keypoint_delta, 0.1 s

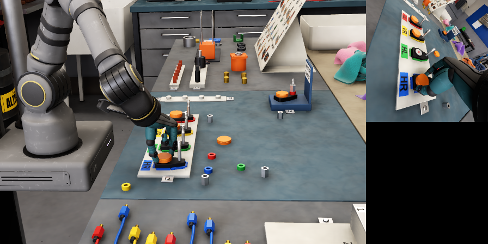R -57 438 927, 0 100 0, 70 0 71, 19, tips 14 18 104, 13 60 105, 5 38 53. Base. Camera 469, -1 37 93, 100 4 0

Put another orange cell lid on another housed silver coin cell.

R500500500497500497503500503t500498500i500500500m500500500 B500500500
